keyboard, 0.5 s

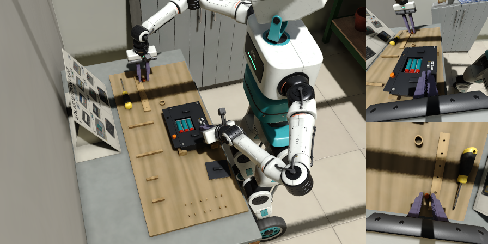R -179 1417 1469, 0 100 0, -96 0 -27, 27. L 94 1379 1132, -35 65 67, 89 1 46, 4. Base. Camera 2312, 0 76 65, 100 0 0

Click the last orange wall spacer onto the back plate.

R> r5 x27 L> z3
